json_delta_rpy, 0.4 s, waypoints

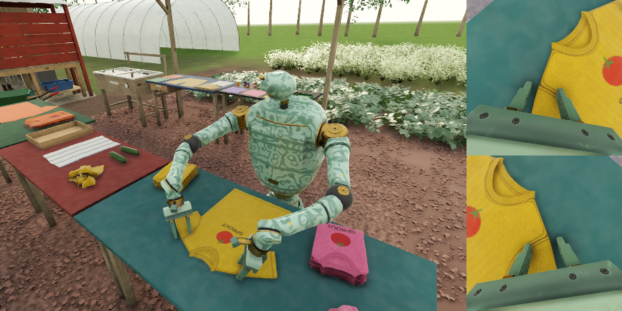R 657 -159 17, 20 35 -91, 87 -50 0, 50. L 662 140 24, 21 -38 -90, -87 -50 1, 50. Base. Camera 1125 462 786, -71 -52 -48, -59 81 -2

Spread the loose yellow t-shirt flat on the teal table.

{"right": {"position": {"x": -0.1, "y": -0.6, "z": -3.6}, "rotation": {"roll": -0.7, "pitch": -0.1, "yaw": 0.0}, "grip": 0.40}, "left": {"position": {"x": 0.8, "y": 0.3, "z": -6.5}, "grip": 0.40}, "base": {"forward": 0.0, "left": 0.1, "turn_left": 0.0}}
